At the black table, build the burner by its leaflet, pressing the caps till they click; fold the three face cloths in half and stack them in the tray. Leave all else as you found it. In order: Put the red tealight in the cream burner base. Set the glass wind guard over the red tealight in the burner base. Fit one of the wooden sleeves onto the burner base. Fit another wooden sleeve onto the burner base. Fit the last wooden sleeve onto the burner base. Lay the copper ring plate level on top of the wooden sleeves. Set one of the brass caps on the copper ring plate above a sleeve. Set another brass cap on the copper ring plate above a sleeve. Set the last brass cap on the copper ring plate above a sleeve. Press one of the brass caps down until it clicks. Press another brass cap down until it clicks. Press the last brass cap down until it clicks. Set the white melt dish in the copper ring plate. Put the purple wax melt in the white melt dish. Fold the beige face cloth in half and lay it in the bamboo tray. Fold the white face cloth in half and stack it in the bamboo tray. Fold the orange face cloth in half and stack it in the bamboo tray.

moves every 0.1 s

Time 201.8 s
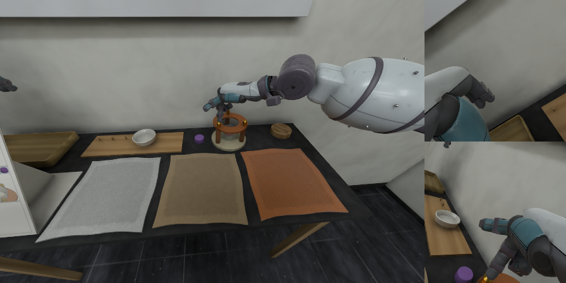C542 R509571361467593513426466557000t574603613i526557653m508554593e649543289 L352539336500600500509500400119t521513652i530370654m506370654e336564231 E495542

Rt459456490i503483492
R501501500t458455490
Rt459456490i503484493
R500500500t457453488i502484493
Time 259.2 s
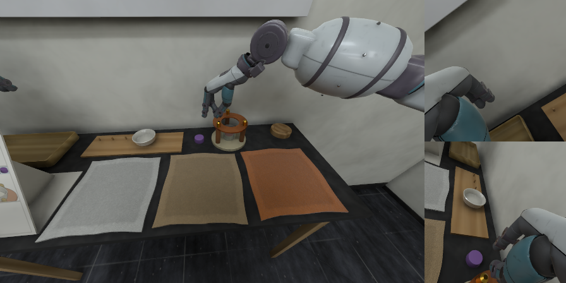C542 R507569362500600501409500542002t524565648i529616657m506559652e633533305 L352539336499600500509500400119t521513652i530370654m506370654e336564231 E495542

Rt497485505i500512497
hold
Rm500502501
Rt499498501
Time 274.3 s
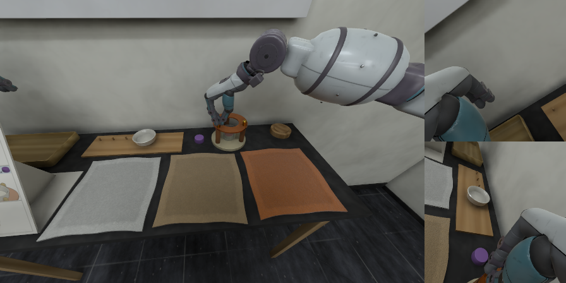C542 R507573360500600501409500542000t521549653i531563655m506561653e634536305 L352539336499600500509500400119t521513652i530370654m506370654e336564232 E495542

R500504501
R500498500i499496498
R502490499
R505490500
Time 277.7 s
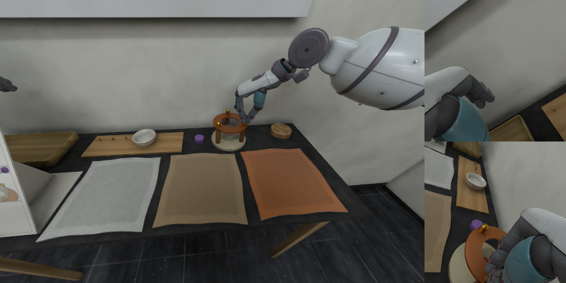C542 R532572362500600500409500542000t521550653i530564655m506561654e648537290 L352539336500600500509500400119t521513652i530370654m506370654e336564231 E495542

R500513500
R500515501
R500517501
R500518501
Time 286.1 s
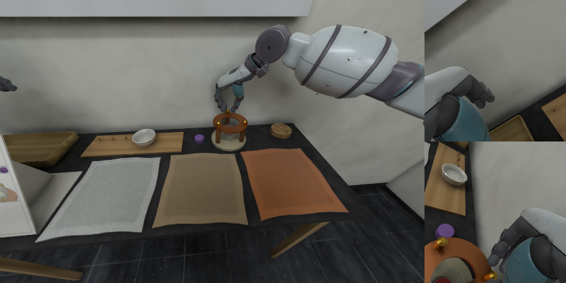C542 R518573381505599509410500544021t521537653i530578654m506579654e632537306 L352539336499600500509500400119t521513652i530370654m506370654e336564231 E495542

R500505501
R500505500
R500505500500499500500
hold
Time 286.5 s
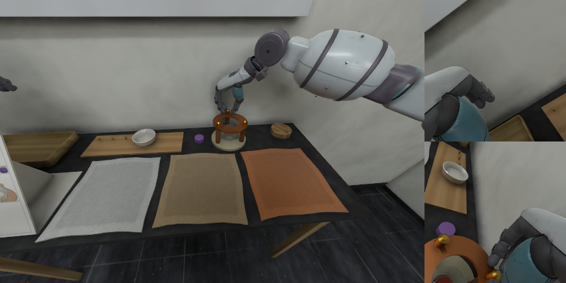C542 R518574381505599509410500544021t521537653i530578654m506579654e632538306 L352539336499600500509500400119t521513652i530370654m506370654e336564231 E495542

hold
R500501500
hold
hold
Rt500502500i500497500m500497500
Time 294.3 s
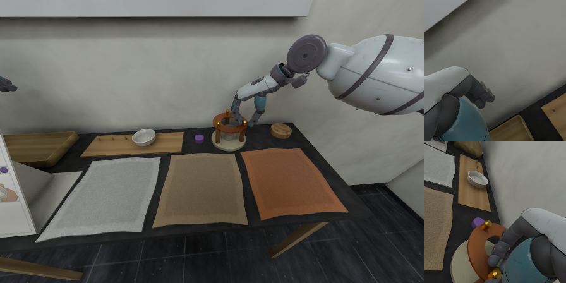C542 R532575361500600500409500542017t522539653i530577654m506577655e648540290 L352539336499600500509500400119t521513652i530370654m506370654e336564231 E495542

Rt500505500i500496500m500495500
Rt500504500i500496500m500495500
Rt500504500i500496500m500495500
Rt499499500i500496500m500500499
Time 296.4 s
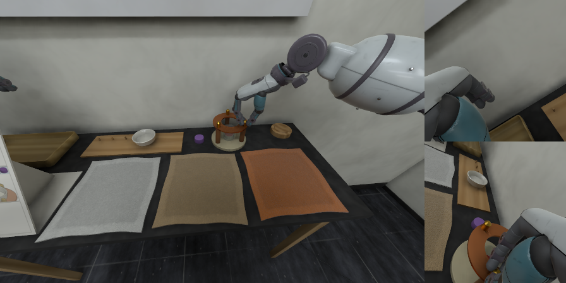C542 R532575361500600500410500543004t522545653i530569654m505570655e648540290 L352539336499600500509500400119t521513652i530370654m506370654e336564231 E495542

Ri499492497
Rt500516494i499492497m501492496
Rt500516495
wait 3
R500499501t500510497i500495499m501495498
Rt500502500i500499500m500499500
R500499500t500499500i500501500m500501500
R500500500
Rt500500499i500501499m500501499
Rt500500499i500501500m500501500
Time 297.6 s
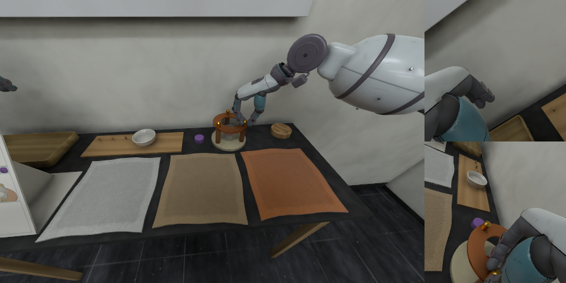C542 R532575361500600500410500543008t522543653i530571654m505572655e648540290 L352539336499600500509500400119t521513652i530370654m506370654e336564231 E495542

Rt500496500i500504500m500504500
Rt500493500i500509501m500508500
Ri499509500
Rt500497500i500504500m500503500
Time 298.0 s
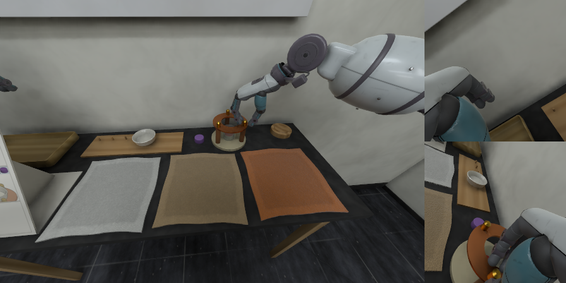C542 R532575361500600500410500543022t522537653i530580654m505579655e648540290 L352539336499600500509500400119t521513652i530370654m506370654e336564231 E495542

hold
Rt500501500
R500499500
R500494500
R500489500e499493501
R500487500e499491501
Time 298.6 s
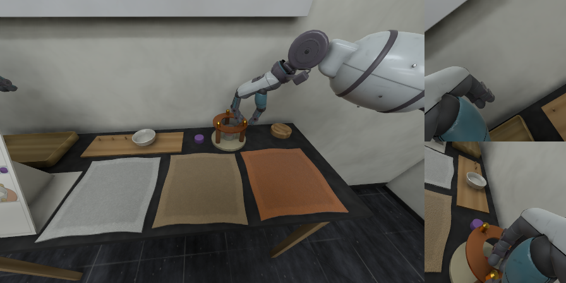C542 R532573361500600500410500543021t522537653i530579654m505579655e648539290 L352539336499600500509500400119t521513652i530370654m506370654e336564231 E495542

R498487500
R491491499
R482494499
R476497498
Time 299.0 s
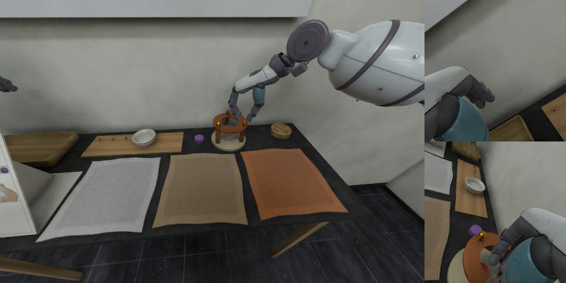C542 R528569361500600500410500543021t522537653i530579654m505579655e645537293 L352539336499600500509500400119t521513652i530370654m506370654e335564231 E495542

R475499498
R474500497500499500500
R474500497e487497514
R474500497e486496514
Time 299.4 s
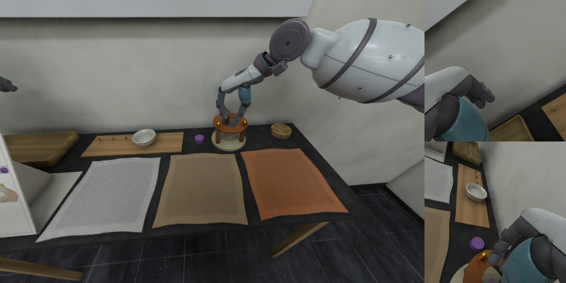C542 R517568360500600500409501542021t522537653i530579654m505579655e639536300 L352539336499600500509500400119t521513652i530370654m506370654e336564231 E495542

R475500498e487497513
R479502499
R484504499
R492505499
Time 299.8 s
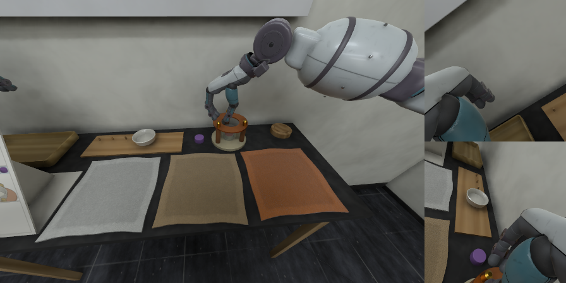C542 R508569359501600500409501542021t522537653i530579654m505579655e634535305 L352539336499600500509500400119t521513652i530370654m506370654e336564231 E495542

R498506499
R501504500
hold
hold
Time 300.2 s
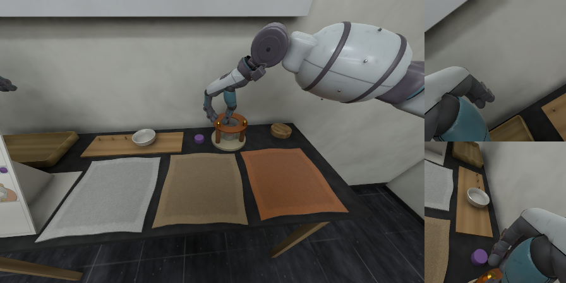C542 R508570359500600500409500542021t522537653i530579654m505579655e633536305 L352539336499600500509500400119t521513652i530370654m506370654e336564231 E495542

hold
R500502500
R500504500
R500505500
R499505500500500501500
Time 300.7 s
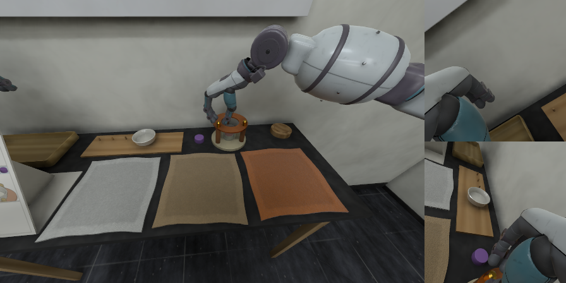C542 R508572359500600500409500542021t522537653i530579654m505579655e633537305 L352539336499600500509500400119t521513652i530370654m506370654e336564231 E495542

R499506499
R500506500
R500505500
R500505500
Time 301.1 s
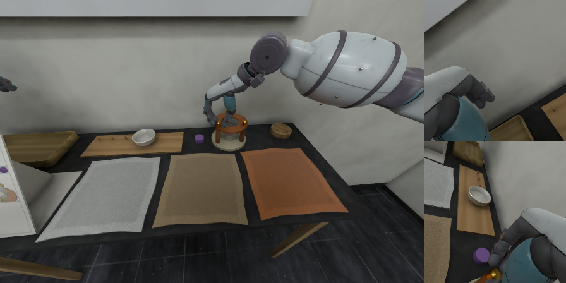C542 R507574359499600500409500542021t522537653i530579654m505579655e634538305 L352539336499600500509500400119t521513652i530370654m506370654e336564231 E495542

R500504500
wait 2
Ri500501501m500499500
Rt500504500i500498501m500495500
Ri500496500m500494500
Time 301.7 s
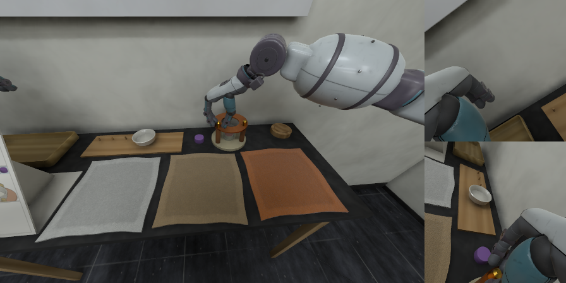C542 R507575359499600500409500542020t522538653i530580655m505577655e634539304 L352539336499600500509500400119t521513652i530370654m506370654e336564231 E495542

Rt499504500i500493500m500494500
Rt499504500i500494500m500494500
Rt500504500i500494500m500494500
Rt500504500i500493499m501499499
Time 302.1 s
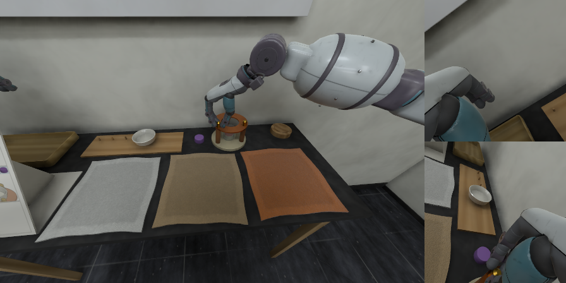C542 R507575359499600500409500542009t521543653i530573655m505571655e634539304 L352539336499600500509500400119t521513652i530370654m506370654e336564231 E495542

Rt500501500i500497500m501498499
Rt501506498i499496498m501496498
Rt501511496i499493497m500493498
Rt501511496
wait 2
R500499500
hold
R500498500
hold
R500497500t501511497
Rt501513496i500492497m501494497
Rt501514496i500491497m501493497
Rt501515495
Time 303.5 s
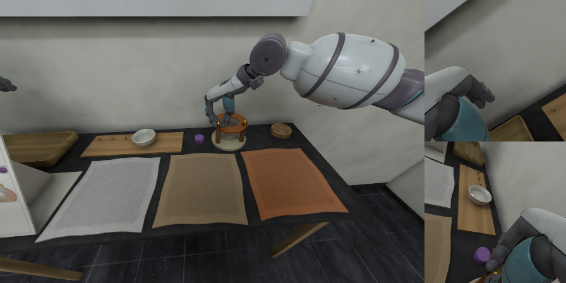C542 R507575359499600500409500542004t522545653i530569654m505569655e634539304 L352539336499600500509500400119t521513652i530370654m506370654e336564231 E495542

hold
Rm500493496
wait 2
Rt500508498i500496499m501497499
R500499500t500499500i500501500m500501501
hold
Rm500501500
Rt500500499i500501500
Rt500499500m500502500
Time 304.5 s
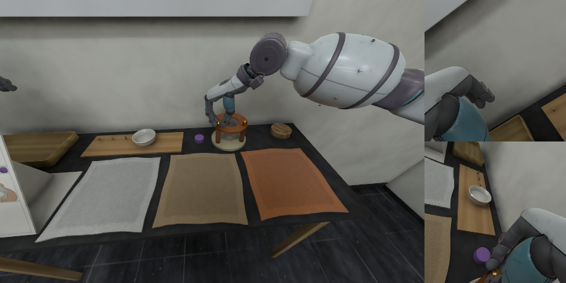C542 R507575359499600500409499542008t522543653i531571655m505571656e634539305 L352539336499600500509500400119t521513652i530370654m506370654e336564231 E495542

Rt500495500i500505500m500506499
Rt500492500i500509499m501510499
Rt500495500i499508500m501506499
Rt500499500i499504500
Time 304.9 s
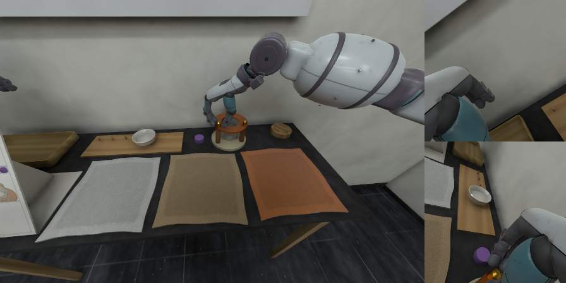C542 R507575359499600500409500542023t522536653i530579654m506580654e634539305 L352539336499600500509500400119t521513652i530370654m506370654e336564231 E495542

hold
Ri500499500
hold
R500495500m500499500
R500489500t500497500i500503500m500502500
R500486500t500494500i500506500m500506500e500491500
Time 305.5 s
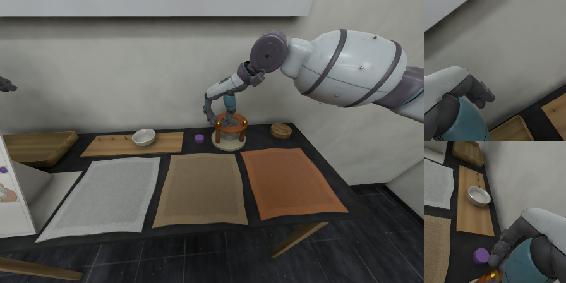C542 R507573359499600500409500542022t522537653i530579654m506579654e634538305 L352539336499600500509500400119t521513652i530370654m506370654e336564231 E495542

R499487499t500491500i500509500m500509500
R492490500501501500500t500489500i500510500m500510500
R484494501500502500500t500489500i500511500m500511500
R478497501500503500500t500489500i500511500m500511500
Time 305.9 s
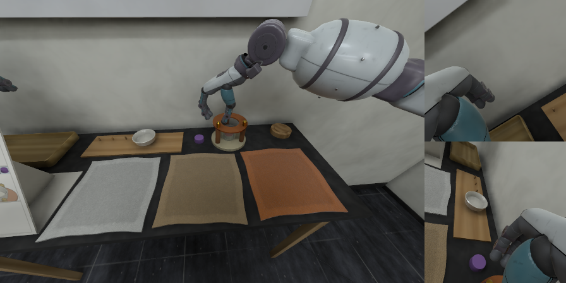C542 R504568359499600500410499543046t522525653i530591654m506592654e631535307 L352539336499600500509500400119t521513652i530370654m506370654e335564231 E495542

R475500501500504500500t500489500i500511500m500511500
R475501501500504500500t500489500i500511500m500511500e481495514
R475501501500504500500t500488500i500511500m500511500e482494513
R474501501501504500500t500488500i500511500m500511500
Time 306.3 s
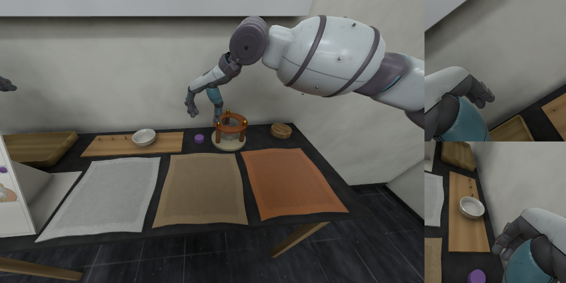C542 R493568360500600500413500548074t521511653i530606654m506606655e623533313 L352539336499600500509500400119t521513652i530370654m506370654e336564231 E495542

R474502501501503500500t500489500i500511500m500511500
R474502501500503500500t500489500i500511500m500511500
R475502501500504500500t500490500i500509500m500509500
R475503501501504500500e480496511
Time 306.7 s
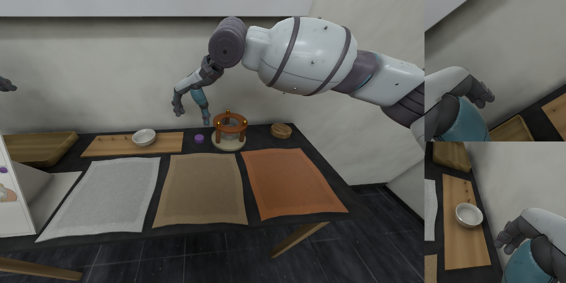C542 R483569360500600500415500552100t521498653i530618655m506618655e613532319 L352539336499600500509500400119t521513652i530370654m506370654e336564231 E495542

R475505501501503500500e478496511
R475506501500503500500m500501500e477498511
R475507501500504500500e479499510
R475507501500504500500
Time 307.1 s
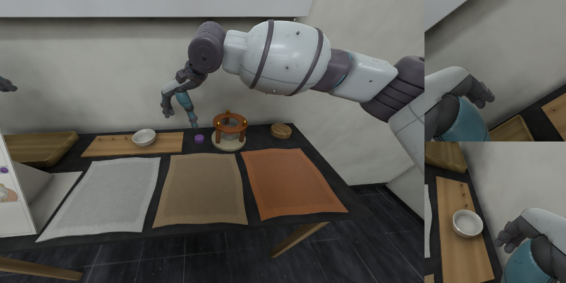C542 R471572361501600500418501558108t521493653i530622654m506622655e604531323 L352539336499600500509500400119t521513652i530370654m506370654e336564231 E495542

R476507501501503500500
R476508501501503501500
R476508501500504501500
R475507502500504500500
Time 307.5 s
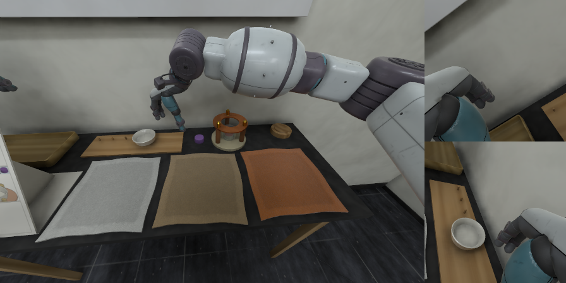C542 R460575361500600500422500562108t521493653i530622655m506622655e594533327 L352539336499600500509500400119t521513652i530370654m506370654e336564231 E495542

R475507501501503500500e477498507
R475507501501503500500
R476507501500504500500
R476508501500504500500
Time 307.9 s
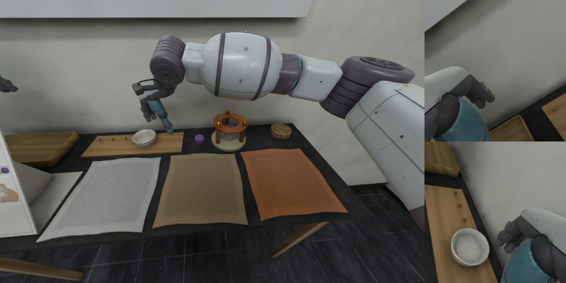C542 R449579362501600500425501566108t521493653i530622655m506622655e583533331 L352540336499600500509500400119t521513652i530370654m506370654e336564231 E495542

R476508501501504501500
R475507501501503501500
R476508501500503500500e476499504
R477509501500503500500
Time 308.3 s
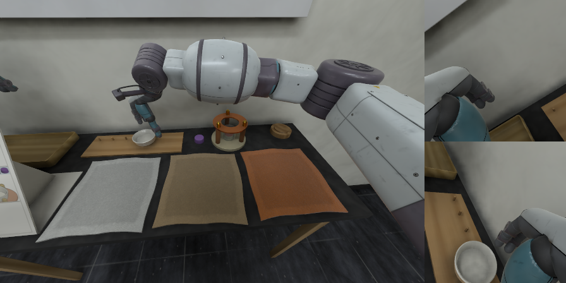C542 R439582363500600500429500570108t521493653i530622655m506622655e572534333 L352540336499600500509500400119t521513652i530370654m506370654e336564231 E495542

R479511501
R483514501501501500500
R487514502
R491510501
